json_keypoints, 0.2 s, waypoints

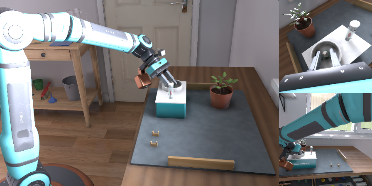R 528 484 105, 70 -19 -69, -26 -96 0, 29. Camera 779 -525 633, -33 81 -48, 94 35 -6
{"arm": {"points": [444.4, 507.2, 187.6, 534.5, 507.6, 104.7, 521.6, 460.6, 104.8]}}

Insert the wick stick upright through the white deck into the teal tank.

{"arm": {"points": [444.6, 506.8, 187.1, 536.7, 514.4, 104.2, 519.9, 453.0, 104.3]}}
